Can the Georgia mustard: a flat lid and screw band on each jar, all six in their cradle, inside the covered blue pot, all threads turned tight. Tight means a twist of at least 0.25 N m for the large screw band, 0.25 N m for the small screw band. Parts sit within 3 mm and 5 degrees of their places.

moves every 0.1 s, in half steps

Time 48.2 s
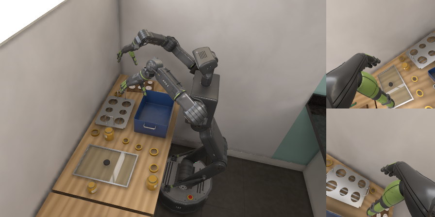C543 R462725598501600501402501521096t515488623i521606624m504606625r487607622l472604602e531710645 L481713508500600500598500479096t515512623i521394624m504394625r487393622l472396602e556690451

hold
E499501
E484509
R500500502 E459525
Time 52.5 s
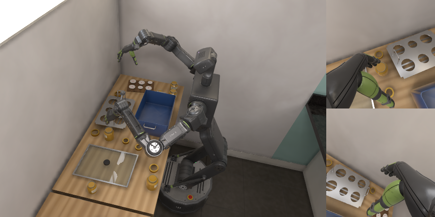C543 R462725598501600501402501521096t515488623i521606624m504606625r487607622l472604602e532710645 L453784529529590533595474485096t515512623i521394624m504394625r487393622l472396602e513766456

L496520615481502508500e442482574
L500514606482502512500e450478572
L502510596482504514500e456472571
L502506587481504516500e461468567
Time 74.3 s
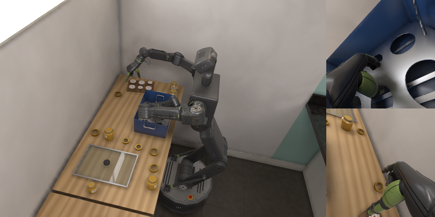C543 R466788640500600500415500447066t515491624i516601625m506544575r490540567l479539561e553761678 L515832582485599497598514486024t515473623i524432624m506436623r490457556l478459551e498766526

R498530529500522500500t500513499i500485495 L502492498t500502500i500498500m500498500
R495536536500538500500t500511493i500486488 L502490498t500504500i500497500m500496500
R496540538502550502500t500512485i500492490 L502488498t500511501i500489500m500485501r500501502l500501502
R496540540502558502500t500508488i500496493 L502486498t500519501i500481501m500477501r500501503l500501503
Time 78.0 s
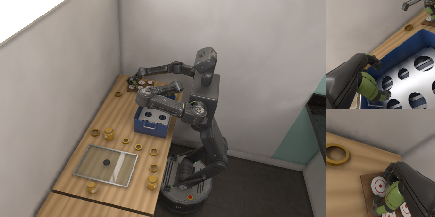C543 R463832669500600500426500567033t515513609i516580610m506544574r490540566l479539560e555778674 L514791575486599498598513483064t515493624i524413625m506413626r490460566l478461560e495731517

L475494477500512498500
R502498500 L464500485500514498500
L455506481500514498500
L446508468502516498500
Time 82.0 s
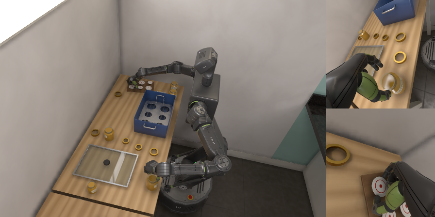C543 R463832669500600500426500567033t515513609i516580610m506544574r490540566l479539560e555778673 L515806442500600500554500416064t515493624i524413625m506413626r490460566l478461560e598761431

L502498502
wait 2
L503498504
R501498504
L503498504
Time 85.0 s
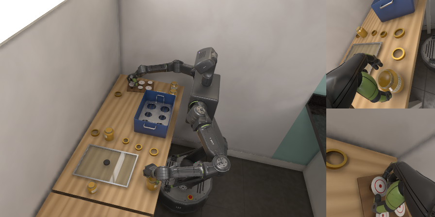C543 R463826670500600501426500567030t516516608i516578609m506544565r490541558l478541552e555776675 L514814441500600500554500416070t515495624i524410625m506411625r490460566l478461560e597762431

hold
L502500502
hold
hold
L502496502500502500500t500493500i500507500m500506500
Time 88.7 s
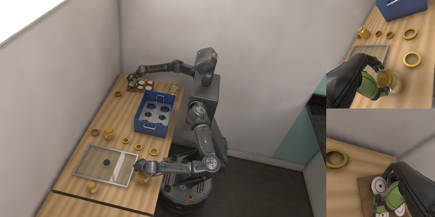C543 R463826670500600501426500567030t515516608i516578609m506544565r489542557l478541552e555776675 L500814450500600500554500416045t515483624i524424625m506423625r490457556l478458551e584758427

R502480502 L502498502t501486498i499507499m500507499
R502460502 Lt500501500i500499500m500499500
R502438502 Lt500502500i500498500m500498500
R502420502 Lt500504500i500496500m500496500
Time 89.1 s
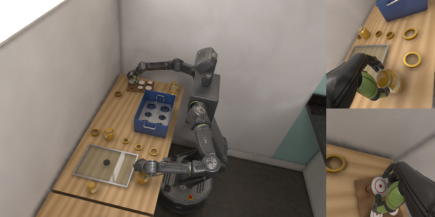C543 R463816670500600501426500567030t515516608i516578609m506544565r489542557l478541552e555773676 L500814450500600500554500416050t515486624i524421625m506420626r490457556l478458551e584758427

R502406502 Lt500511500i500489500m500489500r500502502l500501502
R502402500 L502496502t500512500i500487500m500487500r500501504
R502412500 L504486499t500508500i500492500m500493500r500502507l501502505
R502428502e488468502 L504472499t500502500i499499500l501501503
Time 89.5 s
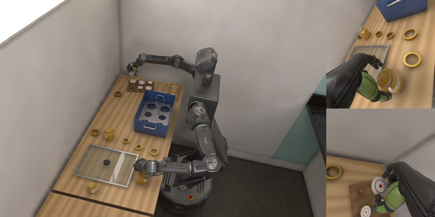C543 R463797670500600501426499567030t515516608i516578609m506544565r489542557l478541552e553767677 L500813449500600500554500416073t515497625i524409626m506409626r490459561l478460555e584758427

R502448502e490472502 L502458500r500500504
R503462504 L502448502m500501500r500500502l500500502
R502480502 L502454502r500500502
L502466502
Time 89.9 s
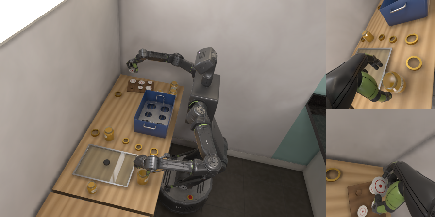C543 R463791670500600501426500567030t515516608i516578609m506544565r489542557l478541552e552762677 L500804449500600500554500416071t515496625i523411626m506410626r490459564l478460557e585757427

L502482502r500500502l500500502
L502492502r500501501
Lr500501501
Ll501501501
R502498502
B497505500
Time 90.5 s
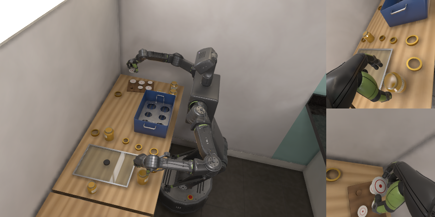C543 R463791670500600501426500567030t515516608i516578609m506544565r489542557l478541552e552762677 L500802450500600500554500416071t515496625i523411626m506410626r490460566l479461560e585757427

B493513500
B487522500
B482531500
B477539500
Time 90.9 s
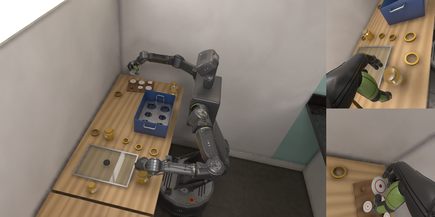C543 R466792661500600500426500567030t515516608i516578609m506544565r489542557l478541552e555762668 L503802441500600499554499416071t515496625i523411626m506410626r490460566l479461560e588757418

B473546499
B470551499
B467555500
B466557500
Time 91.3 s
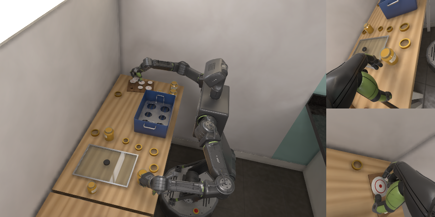C543 R474791637500600501426500567030t515516608i516578609m506544565r489542557l478541552e563762644 L511802417500600500554500416071t515496625i523411626m506410626r490460566l479461560e596757394

B465558499
B466558499
B467557500
B469554500
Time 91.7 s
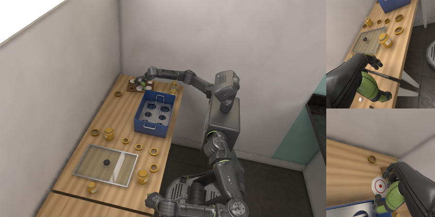C543 R484791610500600501426500567030t515516608i516578609m506544565r489542557l478541552e572762617 L520802389500600500553500415071t515496625i523411626m506410626r490460566l479461560e604757367

B471549500
B475542500
B479535500
R502502508498500500500 B484528499
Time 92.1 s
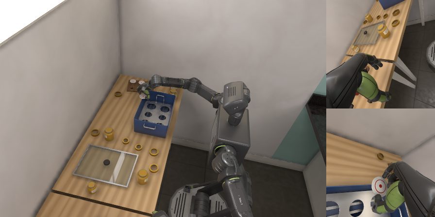C543 R491791589500600501426499567030t515516608i516578609m506544565r489542557l478541552e579762596 L527803368500600500553500415071t515496625i523411626m506410626r490460566l479461560e611757346

B489519499
B495509500
hold
hold
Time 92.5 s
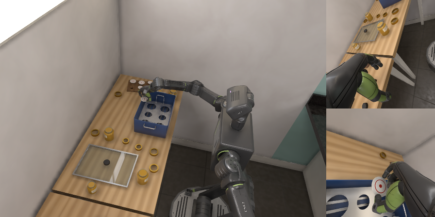C543 R493791583500600501426499567030t515516608i516578609m506544565r489542557l478541552e582762591 L529802363500600500553500415071t515496625i523411626m506410626r490460566l479461560e613757340

hold
hold
hold
hold
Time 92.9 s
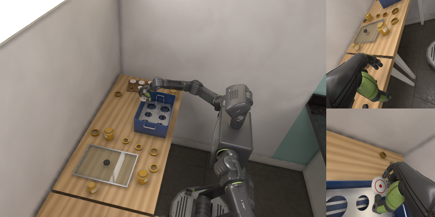C543 R492791584500600500426500567030t515516608i516578609m506544565r489542557l478541552e581762591 L528802364500600500553500415071t515496625i523411626m506410626r490460566l479461560e613757341

hold
Rt501503500
hold
hold
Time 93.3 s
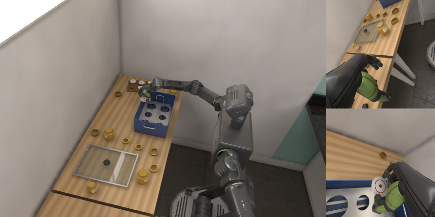C543 R492791584500600500426500567030t516516608i516578609m506544565r489542557l478541552e581762591 L528802364500600500553500415071t515496625i523411626m506410626r490460566l479461560e613757341

R504500489
R504502471
R502506444500496500500
R504508423500490500500
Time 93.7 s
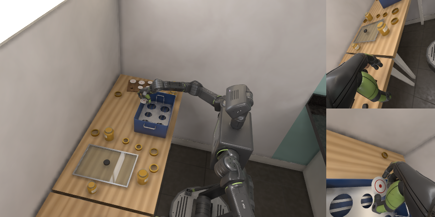C543 R492792577500600500425500567029t516516608i516578609m506544565r489542557l478541552e580763590 L529802364500600500553500415071t515496625i523411626m506410626r490460566l479461560e613757341

R505512407500484500500
R504512397500478500500
R504512393500474500500e475510477
R504512393500470500500
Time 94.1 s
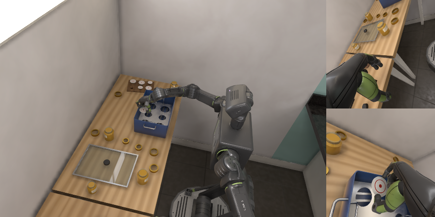C543 R493795556500600501416499554029t516516608i516578609m506544565r489542557l478541552e575767585 L528802363500600500553500415071t515496625i523411626m506410626r490460566l479461560e613757341

R504512393498470500500
R504514393498470500500
R504514393500470500500
R504514393500470498500
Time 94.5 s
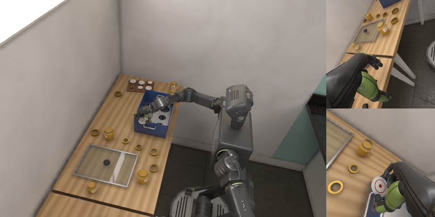C543 R493798532500600501406499534029t516516608i516578609m506544565r489542557l478541552e568770577 L528802363500600500553500415071t515496625i523411626m506410626r490460566l479461560e613757341

R504512393498470498500e464506455
R504512393498470500500e465504452
R504512393498472502500e466506448
R504514393500472500500
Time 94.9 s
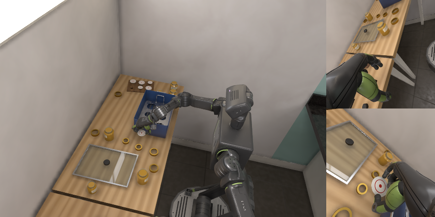C543 R493801509500600500401500513029t516516608i516578609m506544565r489542557l478541552e561771567 L528802363500600500553500415071t515496625i523411626m506410626r490460566l479461560e613757341

R504514393500470500500
R504512393498470500500
R505512392498470500500
R505512392498472500500
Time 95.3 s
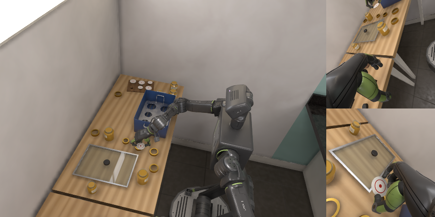C543 R493804485501600500400501491029t516516608i516578609m506544565r489542557l478541552e554773553 L528802363500600500553500415071t515496625i523411626m506410626r490460566l479461560e613757341

R504512395500472500500e475496430
R504512395500474502500
R504512405498480502500
R503514420498486500500e488496435
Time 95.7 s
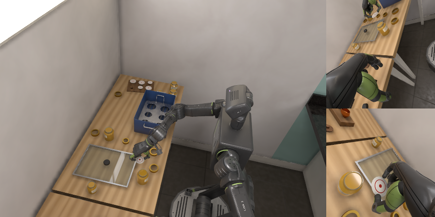C543 R494808462500600500404500473029t516516608i516578609m506544565r489542557l478541552e550773538 L528802363500600500553500415071t515496625i523411626m506410626r490460566l479461560e613757341

R502516442e488482455
R503518467e491478475
R503518487e494484489
R502506498498498502500e497494495
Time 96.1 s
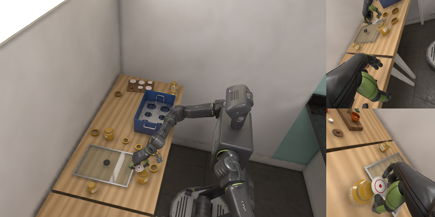C543 R494812453500600500405500470029t516516608i516578609m506544565r489542557l478541552e548770532 L528802363500600500553500415071t515496625i523411626m506410626r490460566l479461560e613757341

hold
R502496502500500500500
hold
Rt499503499
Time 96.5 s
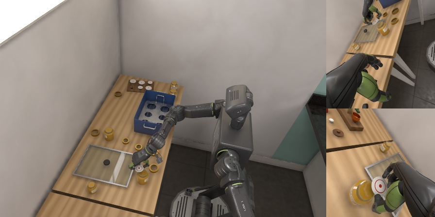C543 R494812453500600500405500470029t516516608i516578609m506544565r489542557l478541552e548770532 L528802363500600500553500415071t515496625i523411626m506410626r490460566l479461560e613757341

R512500497e497494497
R524502489e495484495
R530502485e497488495
R528500486e498494492
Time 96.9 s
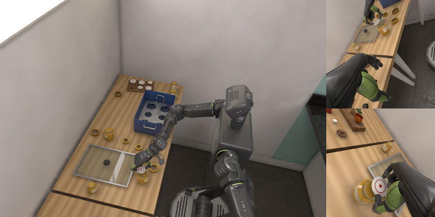C543 R497813451500600500405500469030t515516608i516578609m506544565r489542557l478541552e547768532 L528802363500600500553500415071t515496625i523411626m506410626r490460566l479461560e613757341

R521504491
R510506498
R504510501
R502510502
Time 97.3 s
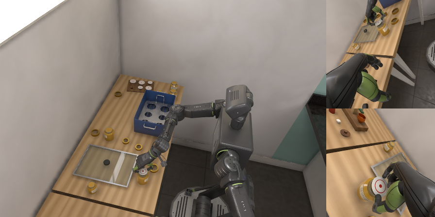C543 R500815450500600500405500470030t515516608i516578609m506544565r489542557l478541552e547768531 L528802363500600500553500415071t515496625i523411626m506410626r490460566l479461560e613757341

R502508502
R502504502
R502502502
hold
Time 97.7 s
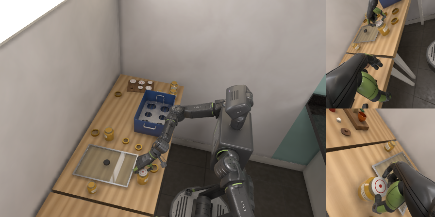C543 R500816450500600500405500469030t515516608i516578609m506544565r489542557l478541552e548769531 L528802363500600500553500415071t515496625i523411626m506410626r490460566l479461560e613757341

hold
Ri500497500
Rt500501500i500499500
Rt500500501i500500501
Rt500498503i500502503
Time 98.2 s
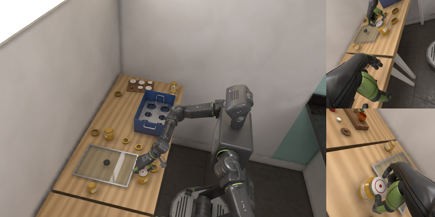C543 R500816450500600500405500469030t515516608i516578609m506544565r489542557l478541552e548769531 L528802363500600500553500415071t515496625i523411626m506410626r490460566l479461560e613757341

hold
Rm500500501r500499501l500500501
Rm500500503r500500502
Rt500499500i500501500m500499506r500499504l501498503
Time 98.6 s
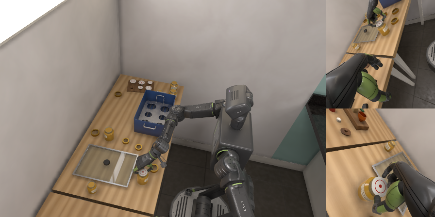C543 R500816450500600500405500469033t515514611i516580612m506544566r490542558l478541553e548769531 L528802363500600500553500415071t515496625i523411626m506410626r490460566l479461560e613757341

R502496502t500498500m500500506r500500504l501498503
R502482502m500500505r500500504l500500502
R502466502m500500503r500501503l500500502e492470500
R502460502m500500502r500500502l501499502e490458500
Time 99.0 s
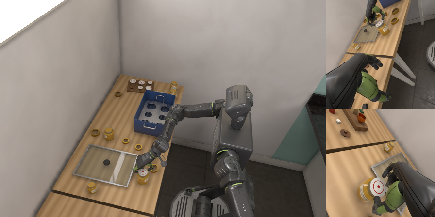C543 R500813450500600500405500470034t515513611i516581612m506543573r490542563l478540556e547767531 L528802363500600500553500415071t515496625i523411626m506410626r490460566l479461560e613757341

R502466502r500500502l501499503e492464500
R502480502m500500501
Rr500499501
Rr500499501
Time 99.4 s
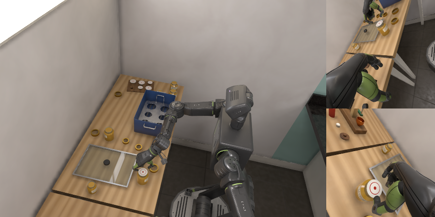C543 R500809450500600500405500469034t515513611i516581612m506543574r490541565l479539559e546762532 L528802363500600500553500415071t515496625i523411626m506410626r490460566l479461560e613757341

R502498502
R503496503 L503498505t500506500i500493500m500494500
R501484512 L500498520
R499470525 L499498541500496500500
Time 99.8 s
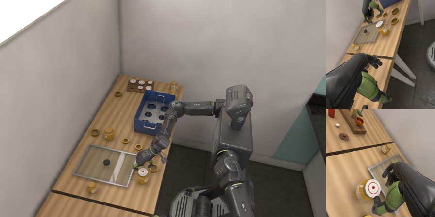C543 R499807451500600500405500469034t515513611i516581612m506543574r490540566l479539559e546762533 L528803366500600500554500416082t514501625i523404626m506405626r490460566l479461560e613757341

R494464548 L494498569500490500500
R489466572 L493498590500484500500
R485468591 L491498602498474500500
R484466598e516480576 L490500606498464500500e477490497
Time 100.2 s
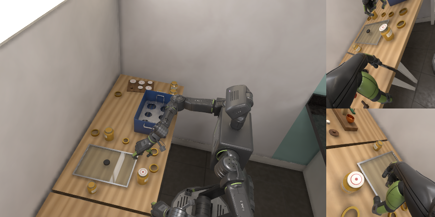C543 R496800467500600500405500470034t515513611i516581612m506543574r490540566l479539559e547759545 L526803385501600499566499425083t514502625i523404626m506404626r490460566l479461560e611754340

R485466599e520478573 L490500606500462502500e466488495
R483466600e526480572 L490498598502464502500e452488494
R482468598e529486569 L493500581502470500500
R483466600e530484563 L489498564500476502500
